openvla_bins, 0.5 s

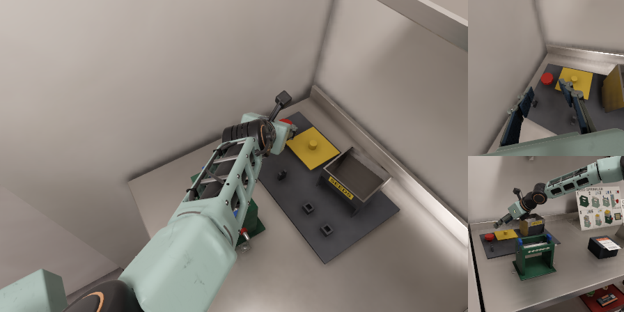R 112 -79 746, 32 -20 93, 91 32 -25, 64. Base. Camera 723, -3 -56 -83

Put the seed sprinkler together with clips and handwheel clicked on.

150 114 194 138 117 107 118 128 128 128
